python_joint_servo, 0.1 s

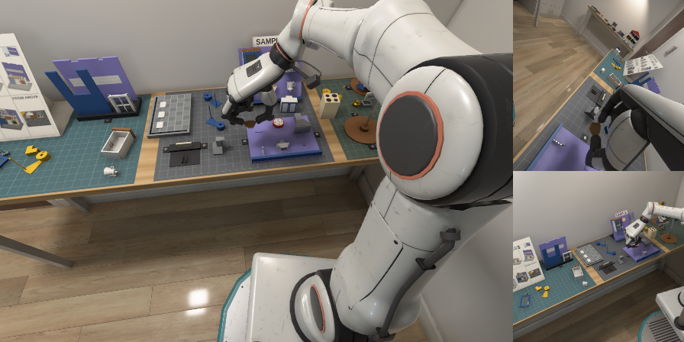R joints -11 8 101 14 88 -132, 502 227 105, 7 3 -100, -24 97 1, 18, tips 24 38 155, 25 91 157, 9 63 93, -14 60 83, -31 58 75. Torso joints 327. Base. Camera 12 163 581, 56 5 -83, 9 -100 0
arm.servo_j([-0.195, 0.132, 1.769, 0.249, 1.527, -2.307])
arm.gripper.move(0.018)
arm.move_thumb(0.024, 0.038, 0.155)
arm.move_index(0.025, 0.091, 0.157)
arm.move_middle(0.009, 0.063, 0.093)
arm.move_ring(-0.014, 0.060, 0.083)
arm.move_little(-0.031, 0.058, 0.075)
torso.move(0.327)
base.move(0.000, 0.000, 0.000)

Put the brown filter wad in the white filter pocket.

arm.servo_j([-0.075, 0.155, 1.754, 0.200, 1.594, -2.426])
arm.gripper.move(0.003)
arm.move_thumb(0.024, 0.043, 0.154)
arm.move_index(0.025, 0.087, 0.155)
arm.move_middle(0.009, 0.063, 0.092)
arm.move_ring(-0.014, 0.060, 0.082)
arm.move_little(-0.030, 0.059, 0.075)
